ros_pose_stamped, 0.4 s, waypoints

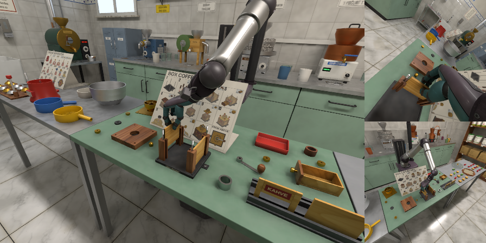R 550 7 126, 0 -6 -100, -1 -100 6, 2, tips 16 39 124, 24 56 125, 6 56 125, -10 40 61, -19 36 57. Base. Camera 1013 303 419, -78 -43 -45, -50 86 4
pose: {position: {x: 0.5502, y: 0.0074, z: 0.1263}, orientation: {x: 1.000, y: -0.003, z: -0.002, w: 0.030}}
gripper: {position: 0.0021}
thumb: {thumb_x: 0.0155, thumb_y: 0.0391, thumb_z: 0.1242}
index: {index_x: 0.0240, index_y: 0.0562, index_z: 0.1252}
middle: {middle_x: 0.0064, middle_y: 0.0562, middle_z: 0.1254}
ring: {ring_x: -0.0098, ring_y: 0.0399, ring_z: 0.0612}
little: {little_x: -0.0195, little_y: 0.0360, little_z: 0.0573}
base: {forward: 0.0000, left: 0.0000, turn_left: 0.000}

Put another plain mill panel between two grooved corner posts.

pose: {position: {x: 0.5503, y: 0.0070, z: 0.0867}, orientation: {x: 1.000, y: -0.003, z: -0.001, w: 0.030}}
gripper: {position: 0.0000}
thumb: {thumb_x: 0.0163, thumb_y: 0.0473, thumb_z: 0.1216}
index: {index_x: 0.0232, index_y: 0.0523, index_z: 0.1239}
middle: {middle_x: 0.0060, middle_y: 0.0523, middle_z: 0.1240}
ring: {ring_x: -0.0101, ring_y: 0.0401, ring_z: 0.0615}
little: {little_x: -0.0188, little_y: 0.0365, little_z: 0.0571}
base: {forward: -0.0001, left: 0.0001, turn_left: 0.000}
